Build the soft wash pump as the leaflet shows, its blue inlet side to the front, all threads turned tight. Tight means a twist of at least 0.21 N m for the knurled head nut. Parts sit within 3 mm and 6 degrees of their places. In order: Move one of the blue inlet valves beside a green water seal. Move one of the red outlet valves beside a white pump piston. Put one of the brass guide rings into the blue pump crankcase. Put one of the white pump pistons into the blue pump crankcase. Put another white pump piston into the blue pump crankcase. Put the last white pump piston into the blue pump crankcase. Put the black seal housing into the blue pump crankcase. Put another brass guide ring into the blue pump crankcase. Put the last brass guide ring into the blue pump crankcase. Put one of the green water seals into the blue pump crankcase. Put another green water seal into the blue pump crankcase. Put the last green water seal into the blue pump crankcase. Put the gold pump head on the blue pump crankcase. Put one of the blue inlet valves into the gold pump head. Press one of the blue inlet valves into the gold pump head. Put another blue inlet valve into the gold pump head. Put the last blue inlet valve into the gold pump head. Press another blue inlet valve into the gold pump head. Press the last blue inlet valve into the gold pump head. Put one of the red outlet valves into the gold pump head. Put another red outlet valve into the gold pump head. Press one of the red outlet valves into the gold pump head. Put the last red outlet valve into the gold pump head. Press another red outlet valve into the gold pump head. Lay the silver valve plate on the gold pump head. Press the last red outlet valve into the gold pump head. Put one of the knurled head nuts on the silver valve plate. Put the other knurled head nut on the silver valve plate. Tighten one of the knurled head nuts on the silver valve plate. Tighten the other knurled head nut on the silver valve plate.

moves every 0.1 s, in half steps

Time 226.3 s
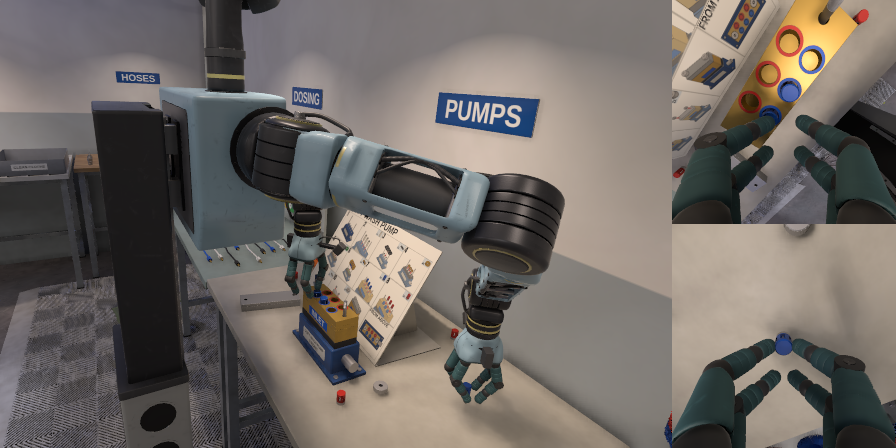C519 R573640414500600500600500500014t519485631i519515631m481511630r481489630e552541358 L489613461502600501458502409019t519519631i519483629m481481631r481519631e469553534

Ri501492497m500496498r500504498 L497490496i500494506
Ri501491497m500496499r500504499 L499488502i500494505
Ri501493497m500498499r500501499 L505488516
Rt500504499i501494498m500501501r500499501 L510492528i500499500
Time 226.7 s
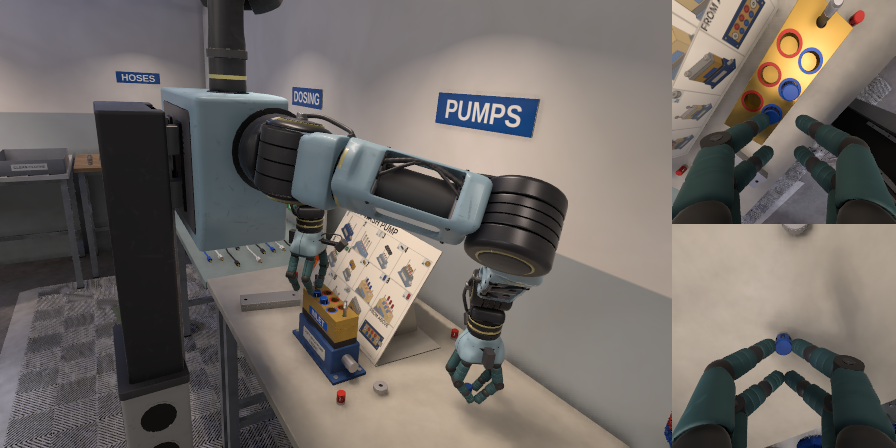C519 R574640414500600500600500500013t519485631i519515631m481508629r481492629e551541358 L490611462501600500458500409025t519519631i519477634m481481631r481519631e469552535

Rt500503499i501495498m500503501r500497501 L508496527i500503497
Ri501496499 L505500516
Rt500502499i501497499m500503501r500497501
Ri501497499 Li500501499
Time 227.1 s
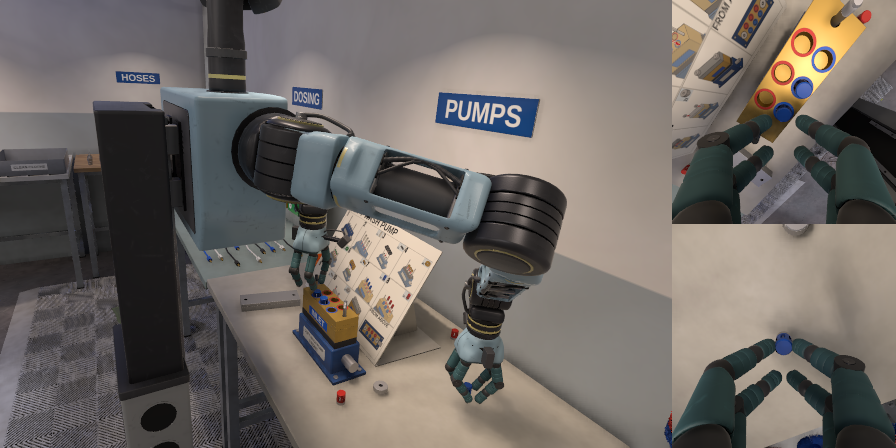C519 R573639414500600500600500500014t519485631i519515632m481510630r481490630e551541358 L491611465500600500458500409022t519519631i519480631m481481631r481519631e467551537

Ri501497499m500502501r500498501
Ri501497499
R496490503t500503499i501495498m500499500r500501500 L502494505500496500500
R493472505i501495498 L508478515500488500500
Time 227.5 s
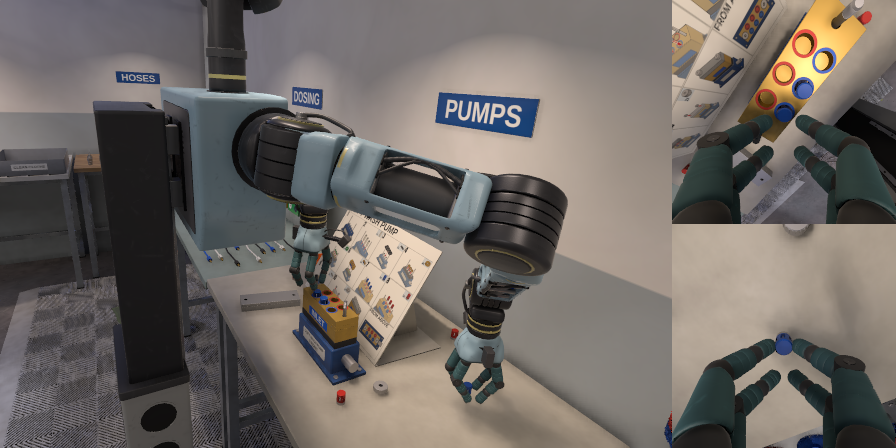C519 R573639414500600500600500500014t519485631i519515631m481511630r481489631e551541358 L491610465500600500459500409022t519519631i519481631m481481631r481519631e467550537

R478448516500502500500i501495498 L517468532500476500500t500503500i500497500m500497500r500503500
R459430530i501496499 L524470549500464500500
R438422544500504500500i501496499m500501500r500499500 L521482566500456500500
R421422555t500502499i501496499e503458499 L513498577500452500500
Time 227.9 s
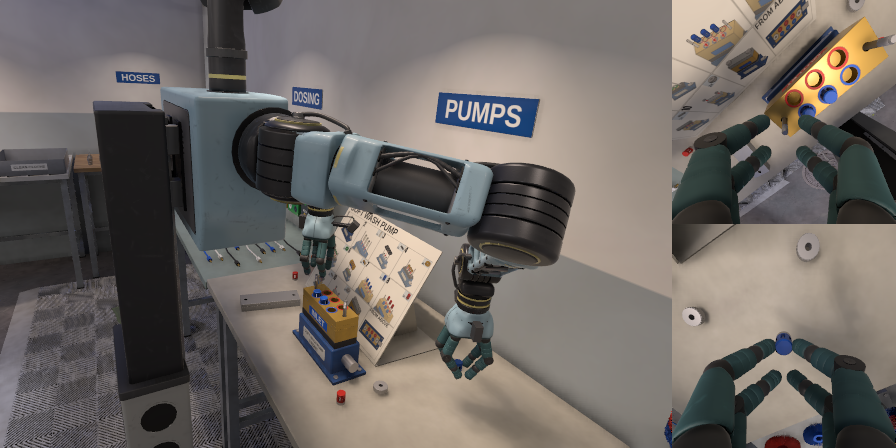C519 R567627419500600501600500499014t519485631i519515631m481511630r481489630e551537355 L495605473500600500478500403027t519522631i519478631m481478631r481521631e462547541

R412426562499504502500i501496499 L501512582500450500500
R406430565499504502500i501496499 L491522584500450500500
R403436564t500504499i501493498m500498499r500502499 L485528583500450500500
R398440563500504500500t500505499i501491497m500495498r500505498 L480532580502450501500
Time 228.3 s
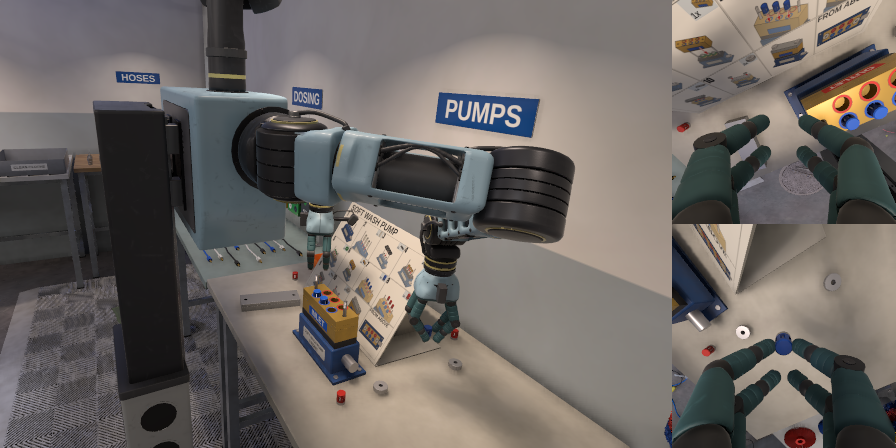C519 R551615429500600500600500497014t519485631i519515631m481511630r481489630e553533359 L494608487500600499506499400027t519522631i519478631m481478631r481522631e449546547

R397444561500504500500i501490497 L477534576503450499500
R394448559500504500500i501491497e515466560 L476534575503450499500
R391452555499504502500i501493498m500499500r500501500e513466573 L475534577500450500500
R385460550499504502500t500504499i501495498m500502501r500498501 L475534577500450500500
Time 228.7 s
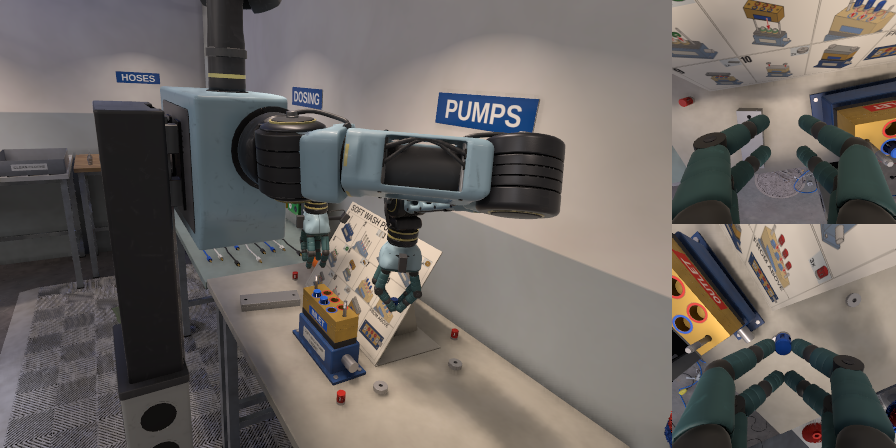C519 R534606439500600500600500495013t519485631i519514632m481508629r481492629e555530369 L490613500500600499534499406027t519522631i519478631m481478631r481522631e436546550

R379474540499504502500t500503499i501496498m500503501r500497501 L473536576500450500500
R373492525500504500500i501496499m500503501r500497501 L472536574503452499500
R377512509t500502499i501496499m500503501r500497501 L472536574502452501500
R387528499502504501500i501497499 L472536574502452501500
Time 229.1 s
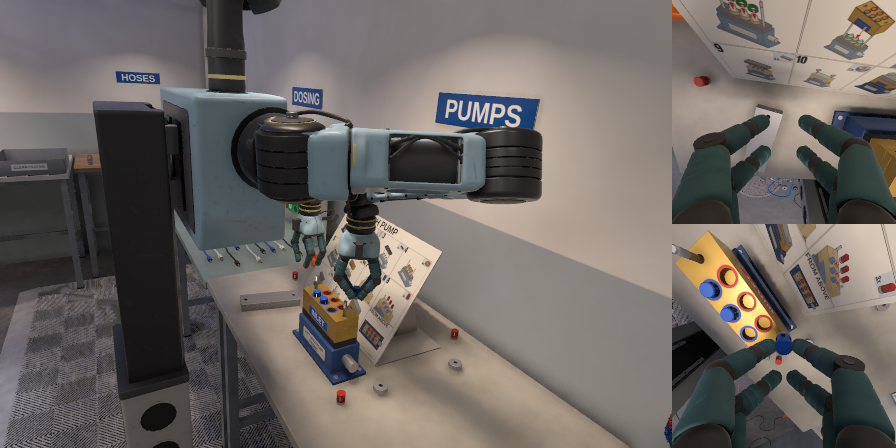C519 R514605443501600500600499493014t519485631i519515632m481511630r481490630e556530384 L485619512500600499559500419028t519522631i519478631m481478631r481522631e425544551

R411538493i501497499m500502501 L472536574500450500500
R439542495m500501500 L470536573501450498500
R466536496t500503499i501494498m500499499r500501499 L470536573503450499500
R486524497i501494498m500498499 L471536571502450501500
